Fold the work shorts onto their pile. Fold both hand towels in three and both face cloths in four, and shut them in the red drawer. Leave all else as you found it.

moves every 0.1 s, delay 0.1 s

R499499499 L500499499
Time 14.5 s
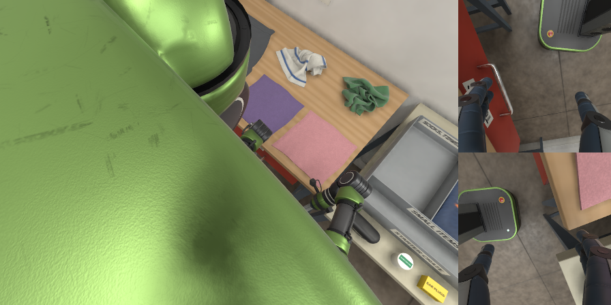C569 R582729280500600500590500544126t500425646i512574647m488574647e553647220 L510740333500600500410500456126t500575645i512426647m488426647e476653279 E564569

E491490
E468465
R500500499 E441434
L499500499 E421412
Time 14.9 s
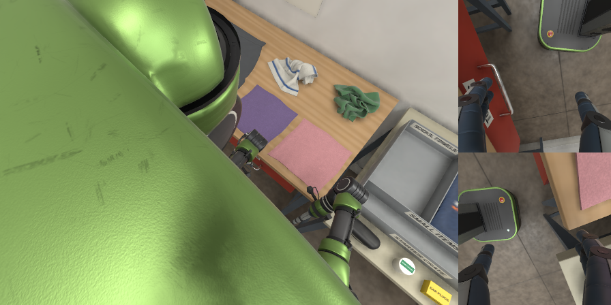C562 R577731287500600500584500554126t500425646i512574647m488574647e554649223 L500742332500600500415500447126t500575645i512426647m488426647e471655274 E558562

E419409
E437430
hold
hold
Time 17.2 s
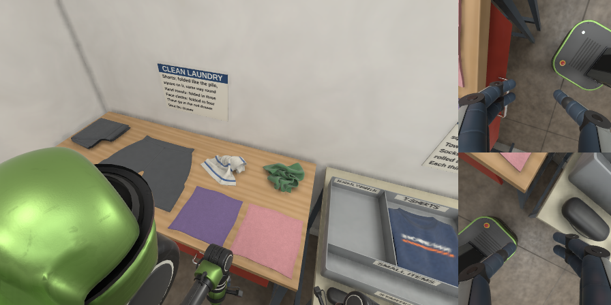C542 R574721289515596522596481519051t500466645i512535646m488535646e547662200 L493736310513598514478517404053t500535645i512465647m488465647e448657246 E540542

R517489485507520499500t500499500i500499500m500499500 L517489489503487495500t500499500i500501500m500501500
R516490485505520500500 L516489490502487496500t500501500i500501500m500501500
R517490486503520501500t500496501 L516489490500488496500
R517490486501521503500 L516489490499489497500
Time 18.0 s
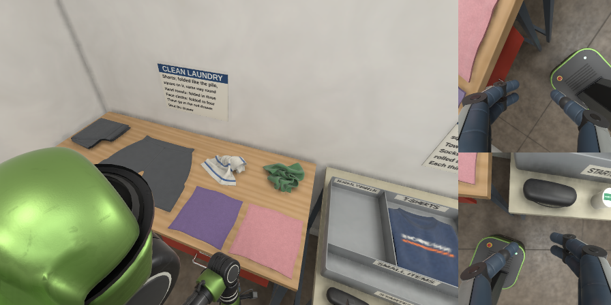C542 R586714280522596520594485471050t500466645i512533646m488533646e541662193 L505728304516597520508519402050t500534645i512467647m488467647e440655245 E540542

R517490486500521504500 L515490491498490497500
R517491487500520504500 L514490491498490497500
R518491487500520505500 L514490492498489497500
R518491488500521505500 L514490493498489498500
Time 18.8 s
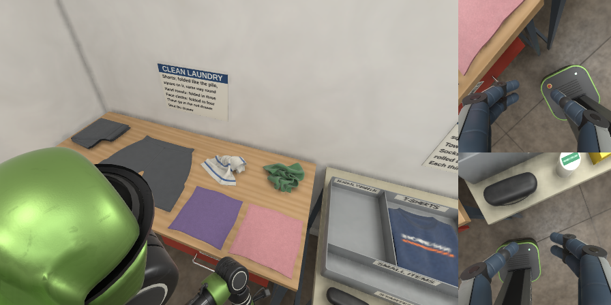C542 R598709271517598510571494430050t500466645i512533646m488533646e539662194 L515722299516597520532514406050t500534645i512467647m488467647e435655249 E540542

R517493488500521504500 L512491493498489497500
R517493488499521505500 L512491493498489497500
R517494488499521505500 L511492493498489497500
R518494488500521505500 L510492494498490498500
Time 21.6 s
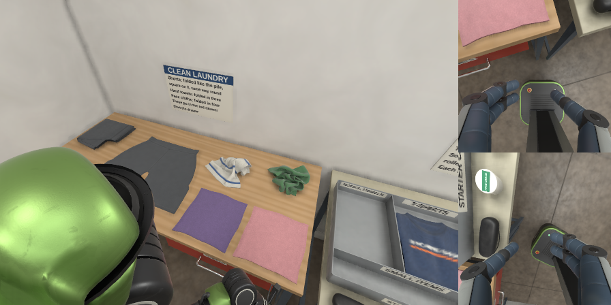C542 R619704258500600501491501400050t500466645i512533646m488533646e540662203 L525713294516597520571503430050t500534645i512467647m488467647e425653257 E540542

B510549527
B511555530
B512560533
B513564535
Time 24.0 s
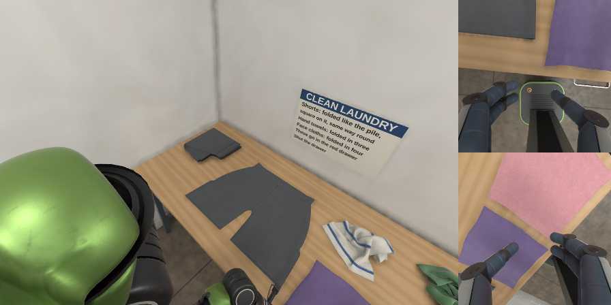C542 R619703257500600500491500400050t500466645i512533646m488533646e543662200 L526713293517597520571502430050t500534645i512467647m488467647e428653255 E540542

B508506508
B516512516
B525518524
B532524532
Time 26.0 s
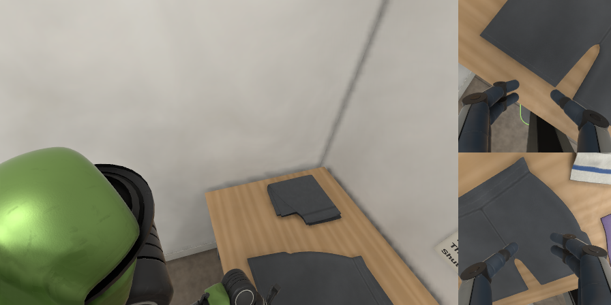C542 R619703256500600500491500400050t500466645i512533646m488533646e543662197 L526713292517597520571502429050t500534645i512467647m488467647e428653253 E540542

hold
hold
hold
hold
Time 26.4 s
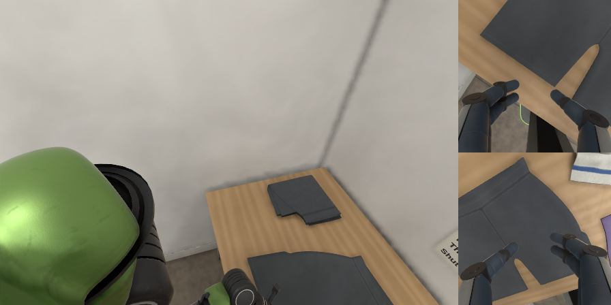C542 R620703257500600500491500400050t500466645i512533646m488533646e543662200 L526713293517597520571503430050t500534645i512467647m488467647e428654256 E540542

hold
hold
hold
hold
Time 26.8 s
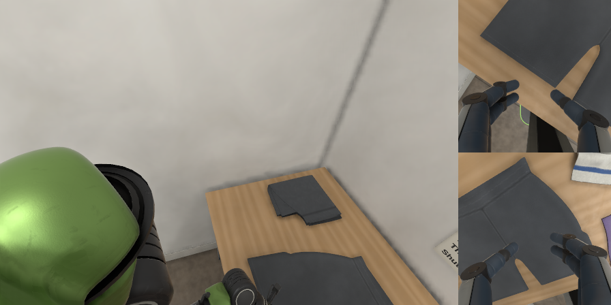C542 R620703257500600500491500400050t500466645i512533646m488533646e543662199 L526713293517597520571502430050t500534645i512467647m488467647e428653254 E540542

E486505
E459516
E425530
E395542
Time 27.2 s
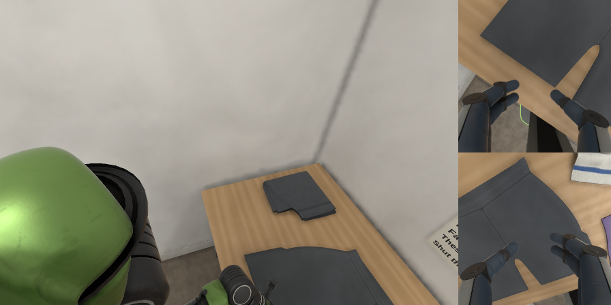C544 R616703269500600500501500400050t500466645i512533646m488533646e545661204 L520713296515597521577502436050t500534645i512467647m488467647e426653248 E535544

E378549
E377549
E395542
E428529
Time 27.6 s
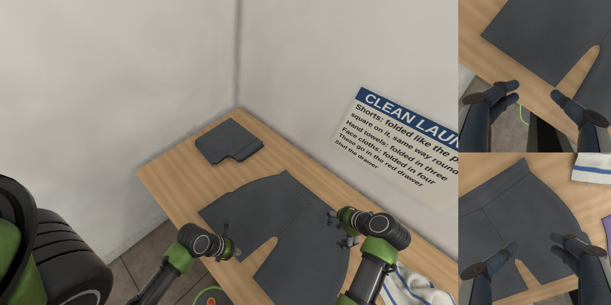C556 R582699323500600500549500413050t500466645i512533646m488533646e551657233 L485709300502597526598502481050t500534645i512467647m488467647e425649214 E506556

hold
hold
hold
hold
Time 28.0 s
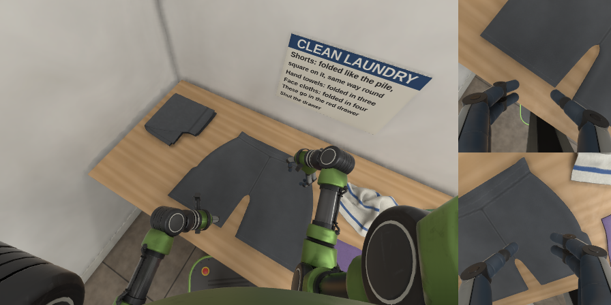C560 R564697338500600500564500423050t500466645i512533646m488533646e550656244 L472707298498597526600502500050t500534645i512467647m488467647e430647202 E495560

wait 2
R501500501t500501500i500499500m500499500 L503500499i500501500m500501500
R508500509500498500500t500505500i500495500m500495500 L518501494497503500500t500496500i500505500m500505500
R516501518500496500500 L536502489495505500500
R522503525500495500500t500505500i500496500m500496500 L550503485493507500500t500495500i500504500m500504500
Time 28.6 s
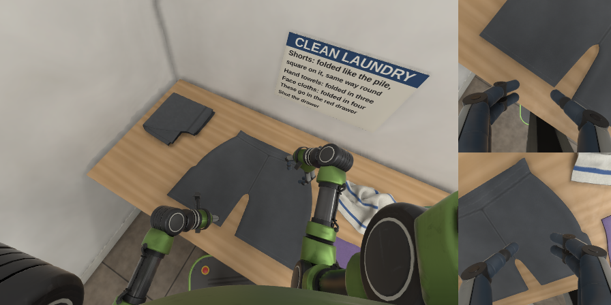C560 R565697340500600500565500424045t500468646i512530646m488530646e551656247 L475708297498597524600502499045t500532645i512470647m488470647e427648205 E495560

R523506528500494500500t500506498i500496499m500496499 L555504483492507500500
R523508528500494500500t500501500i500499500m500499500 L556505482492508500500t500491498i500507499m500507499
R522509526500494500500t500506499i500495499m500495499 L556506481492508500500t500498500i500502500m500502500
R520510524500495500500t500499501i500500501m500500501 L555507480491508500500t500501501i500499500m500499500
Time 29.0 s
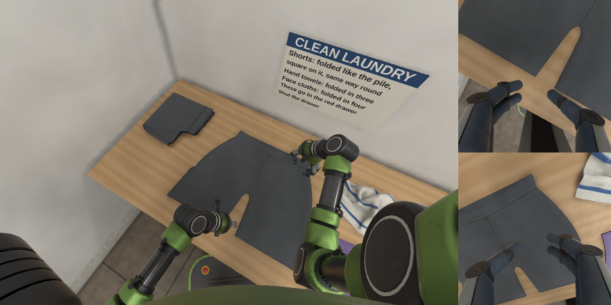C560 R573700349500600500570500429037t500473645i512527646m488527646e555656258 L493709291499599516599503490033t500525644i512475646m488475646e424652217 E495560

R519511522501495500500 L555508479491508499500
R518512521501495499500 L554508479491508499500
R516513520501494499500i500501500m500501500 L554509478492508499500
R514513519500494499500 L553510478493507500500
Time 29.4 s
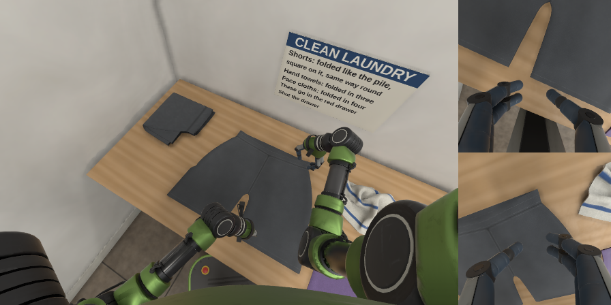C560 R579704357500600500574500433037t500473645i512526647m488526647e559654267 L512712285500600507598502481038t500528646i512473646m488473646e430655230 E495560

R513515518500495500500 L552511477494507500500
R512517517500496500500 L551511476496507499500
R512519515500496500500 L551512476498507499500
R511522514 L550514475499507499500
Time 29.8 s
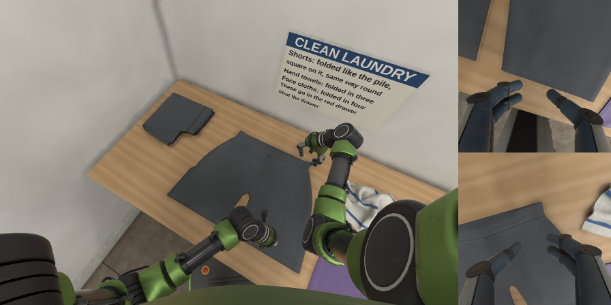C560 R583709363500600499578500438037t500472646i512527647m488527647e563652274 L529716277499600501596501473038t500528646i512473646m488473646e440656238 E495560

R510524514501497500500 L550516476500507499500
R509527513501497500500 L550518475500507499500
R508529512501496500500 L549519474500507499500
R506532510 L549520474499506499500
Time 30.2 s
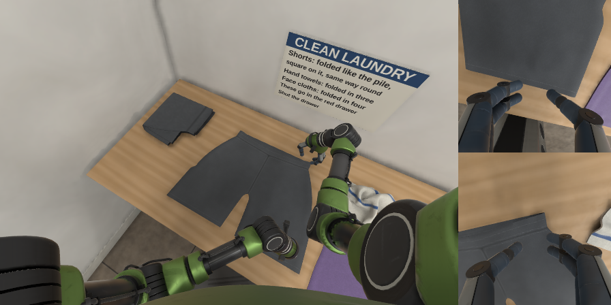C560 R587718368500600500580500440037t500472646i512527647m488527647e566649281 L546722269499600501594501465038t500528646i512473646m488473646e452655243 E495560

R505531510500497499500 L545519475499506499500
R503522506500498499500 L532514482
L516507489
L505502495500501499500
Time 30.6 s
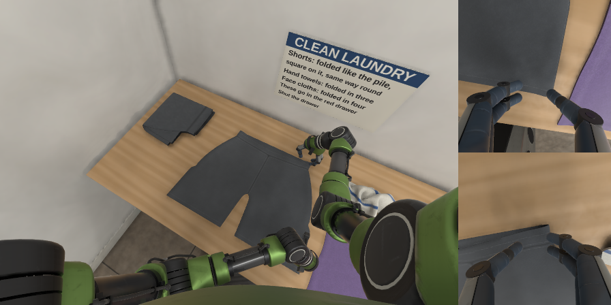C560 R588728371500600499582500443037t500472646i512527647m488527647e568647286 L560728262500600500591500459038t500528646i512473646m488473646e463653245 E495560

R499499499 L500499498
hold
hold
hold
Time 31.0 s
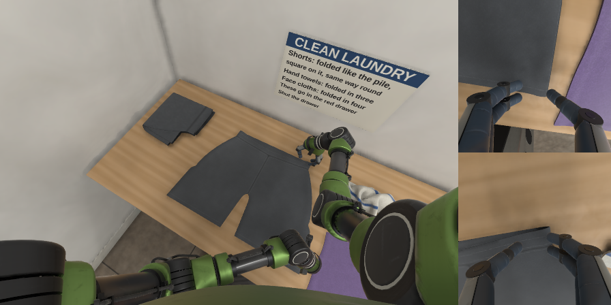C560 R589728372500600500582500443037t500472646i512527647m488527647e569647287 L561728261500600500591500459038t500528646i512473646m488473646e464653246 E495560

hold
R499501498 L499502499
R499503497 L499504499
R498505496 L499506499
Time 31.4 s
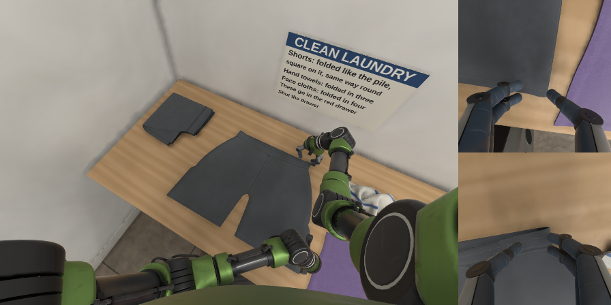C560 R589728371500600500582500443037t500472646i512527647m488527647e569647286 L561728261500600500591500459038t500528646i512473646m488473646e463653245 E495560

R499506496 L499506500
R499506496 L500507500
R499506496501500500500 L500506500
R499505496 L499507499
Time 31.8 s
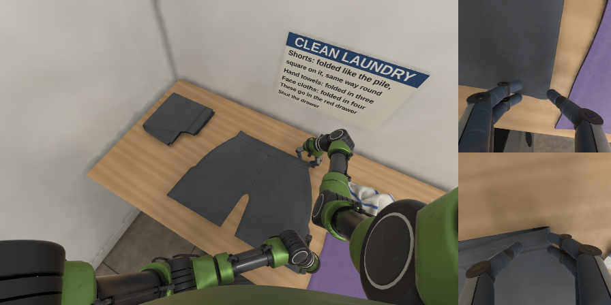C560 R589731370500600500582500443037t500472646i512527647m488527647e569647286 L561731262500600500591500459038t500528646i512473646m488473646e464653246 E495560

R498506496 L499507499
R498505496 L499506499
R498505497 L499506499
R499504498 L499505499
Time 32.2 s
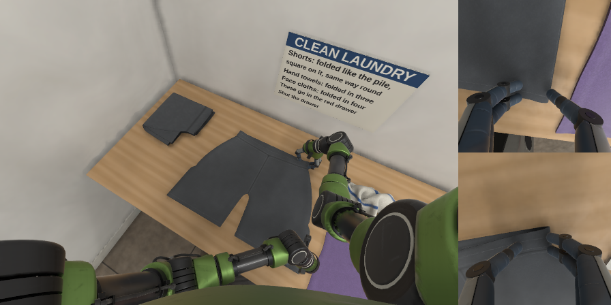C560 R588733370500600500582500443037t500472646i512527647m488527647e569647286 L561733262500600500591500459038t500528646i512473646m488473646e465653246 E495560

R500504499 L499505499
R500504499 L499505499
R499504499 L499505499
R499504499 L499505499
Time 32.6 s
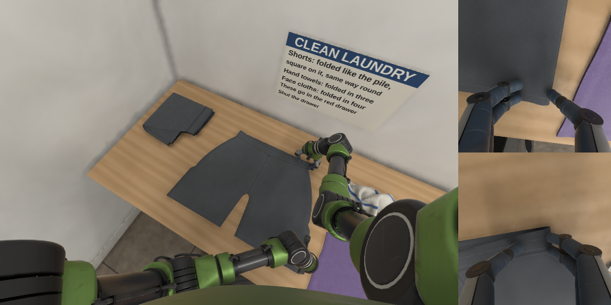C560 R588735369500600500582500443037t500472646i512527647m488527647e569647286 L561735261500600500591500459038t500528646i512473646m488473646e465653246 E495560

R499504500 L500504499
R499504499 L500504499
R499499499t500499500 L499499499
hold
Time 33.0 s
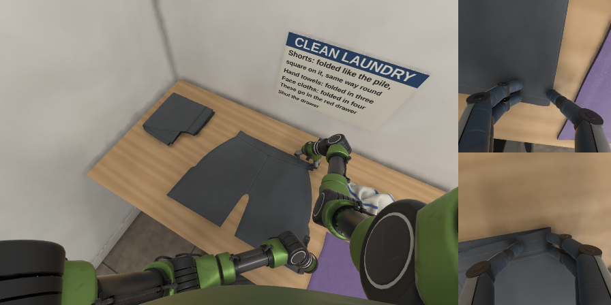C560 R589736370500600501582500443037t500473645i512527647m488527647e570646287 L561736262500600500591500459038t500528646i512472646m488472646e466653247 E495560

hold
Li500501501m500501501
L499500499
Rt500498500
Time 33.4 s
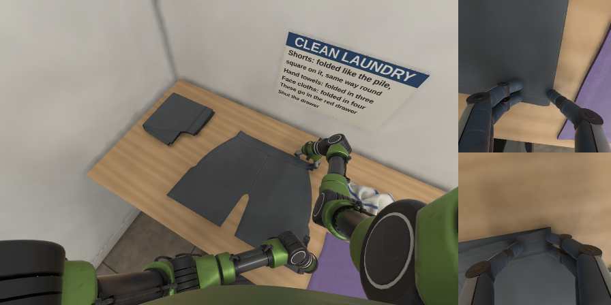C560 R588736369500600500582500443038t500472645i512527647m488527647e569646287 L561736262500600500591500459038t500528646i512473647m488473647e466653246 E495560

hold
R499500499
R499501499t500499501 L500502499
R499502499
L499502499500500500500
hold
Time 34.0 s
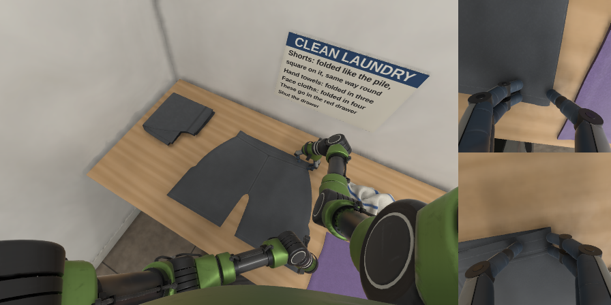C560 R589736370500600500582500443038t500472646i512527647m488527647e569646287 L561736262500600500591500459038t500528646i512473647m488473647e466653246 E495560

Li500500499m500500499
L499502499500500500500
Rt500501500i500498500m500498500 Lt500498500i500502500m500502500
Rt500505499i500496499m500497499 L499502499t500495499i500504500m500504500
Rt500511497i500492498m500492498 Lt500489497i500508499m500508499
R500502499t500517495i500488497m500488497 L499503499t500485495i500512497m500512497
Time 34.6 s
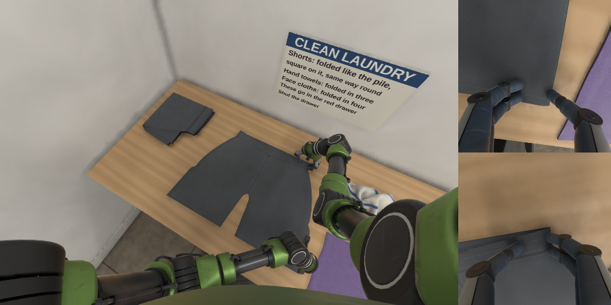C560 R589736370500600501582500443034t500474645i512525646m488525646e570646287 L561736262500600500591500459033t500525645i512475646m488475646e466653247 E495560

Ri500489497m500489497
R500501499500500500500t500513495i500489497m500488497 Lt500492498i500509498m500508498
Rt500506498i500494499m500493499 L500501499t500498500i500504500m500504500
R500501499t500500501i500499501m500498501 Lt500502502i500501501m500500501
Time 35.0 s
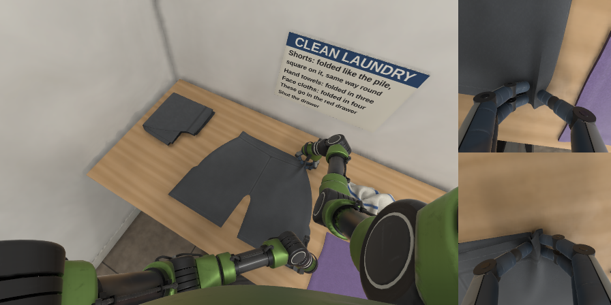C560 R588736369500600500582500443006t500490640i512513643m488513643e569646287 L561736262500600500591500459009t500511641i512485644m488485644e466653246 E495560

Rt500497503i500502502m500501502 L499502499t500504503i500499502m500499502
R500502499t500496503m500502502 Lt500504503i500498502m500498502
Rt500496503i500503502m500503502 Lt500503502
L499503499
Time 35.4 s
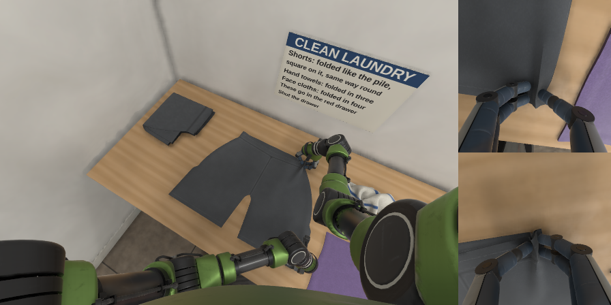C560 R589736370500600500582500443008t500488642i512513644m488513644e570646288 L561736262500600500591500459012t500514644i512485645m488485645e467653247 E495560

Rt500497502
R499503499t500496501i500502501m500503501 L499503499t500502501i500498501
Rt500494502i500504502m500504502 Lt500504501i500497501m500497501
Rt500493502i500505502m500505502 Lt500506501i500496501m500496501
R499502499t500496502i500503501m500503501 L499502499t500503501i500498501m500498501
Rt500497502i500502501m500502501 Lt500502501i500498501m500497501
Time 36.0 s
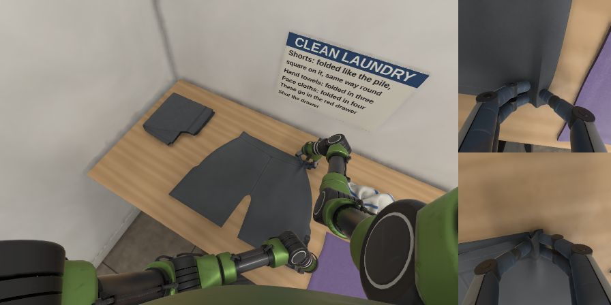C560 R589736370500600501582500443014t500484644i512515646m488515645e570646288 L561736262500600500591500459016t500517644i512484645m488484645e467653247 E495560

Rt500498501 L498503499t500498500i500500501m500500501
Rt500501500i500498500m500499500 Lt500494498i500504499m500504499
Rt500504499i500495499m500496499 Lt500490496i500507498m500507498
Rt500511496i500490497m500491497 Lt500484493i500513496m500513496
R500502498t500518491i500485494m500485494 Lt500482491i500515494m500515494
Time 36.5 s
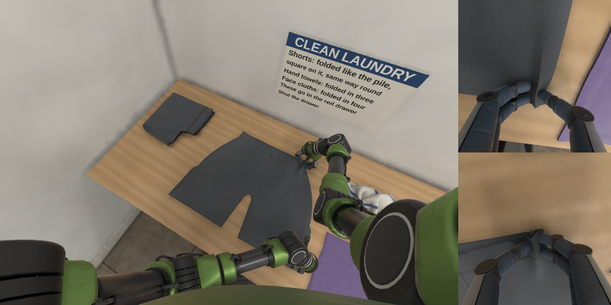C560 R589736370500600500582500443010t500487644i512513645m488514645e570646288 L561736262500600500591500459005t500510642i512488644m488488644e467653247 E495560

Rt500518491i500485494m500484494 Li500513495m500513495
Ri500486494 Lt500486493i500512495m500512495
R499502498t500516492i500486494
L499502499
hold
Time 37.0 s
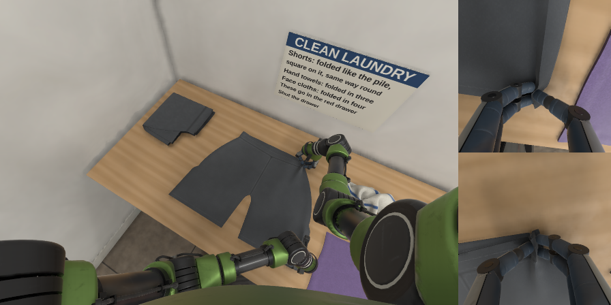C560 R589736370500600500582500443002t500491642i512510644m488510644e570646288 L561737262500600500591500459000t500506641i512492643m488492643e467653247 E495560

Lm500512495
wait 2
R499496499500500499500 L497489499502500498500
R498490499500500498500 L495477500505500495500
R497485500 L493466501507501493500t500486493
R496481500500500498500m500486494 L490463502508501492500i500512495m500512495
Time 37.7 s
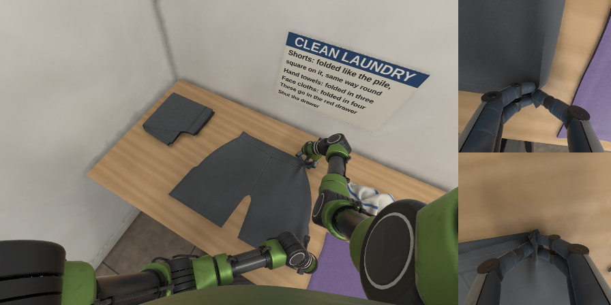C560 R588734369501600500582499443002t500490642i512510644m488510644e568647286 L560731262504600504591498458000t500506641i512492643m488492643e460654244 E495560

R495481500500500497500i500486494 L489463502507501492500
R495482500500500497500t500517491 L488464503507500493500m500513495
R495482502500500497500 L487466505507500493500
R495483502 L485467507507500494500t500485492
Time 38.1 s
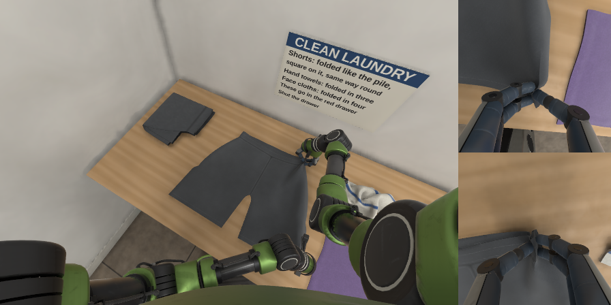C560 R587728370504600500582497443002t500490642i512510644m488510644e566648284 L557719264513598512590493457000t500506641i512492644m488492644e451656242 E495560

R493483503500500497500 L481468509506501494500i500513494m500513494
R492483503 L478468510506501494500
R490483504500501497500 L476470511506501494500
R490483504 L475471511506501494500
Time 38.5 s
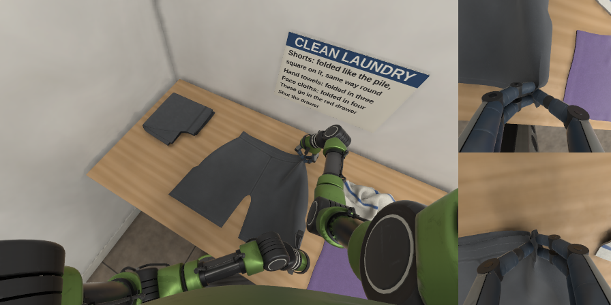C560 R585723371507600500582494443002t500490642i512510644m488510644e564649282 L550708267520596519589490456000t500506641i512492644m488492644e441656239 E495560

R490484504500501497500 L474473512506501494500
R490485505 L473475512505501494500
R490486505501500498500 L473478513505501495500
R489486505501500498500 L472479514504501496500
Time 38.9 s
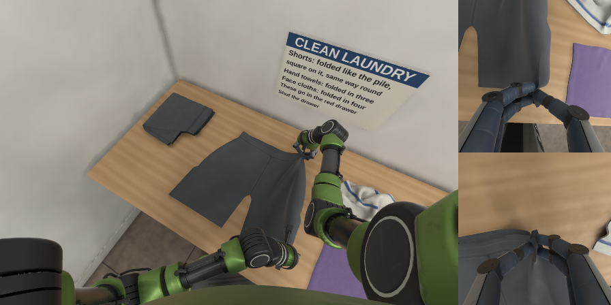C560 R582718373510600500581492442002t500490642i512510644m488510644e563650282 L542699272527593524588486454000t500506641i512492644m488492644e431655235 E495560

R488487505500500498500 L472480514504501496500
R488487505500500497500 L471481515504501496500
R488488506 L469482515504501496500
R487488506500500498500 L468483516504501496500
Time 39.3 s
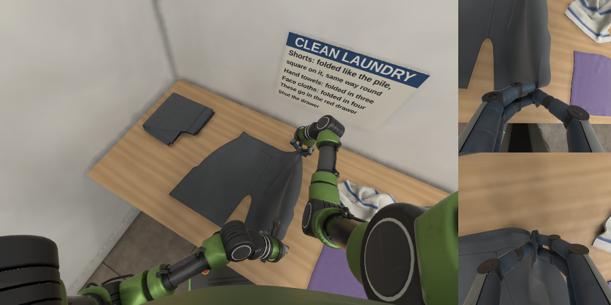C560 R578714375513599500581490442002t500490642i512510644m488510644e561650282 L533693278532591528587484452000t500505641i512492644m488492644e424654230 E495560

R487489507500500498500 L467485516503501496500
R487490506500500498500 L468487516503501496500
R490493504 L477491511
L488495505502500498500
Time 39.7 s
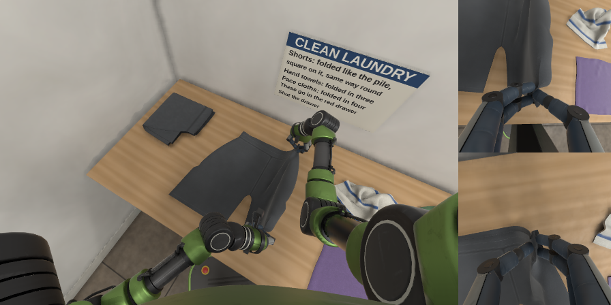C560 R574711377515599500581488443002t500491642i512510644m488510644e560649283 L523688283536588530585482451000t500505641i512492644m488492644e420652222 E495560

hold
hold
hold
hold
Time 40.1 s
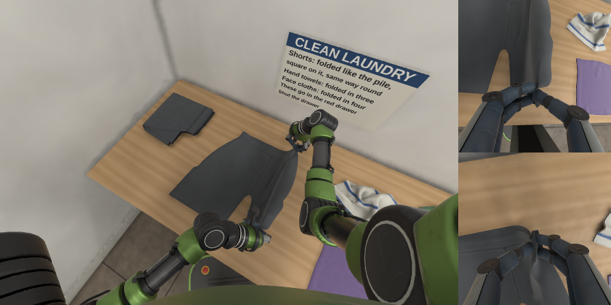C560 R574711378515599500581488442002t500491642i512510644m488510644e560649283 L522688284537588531585481451000t500505641i512492644m488492644e419652221 E495560

hold
hold
hold
L499500498
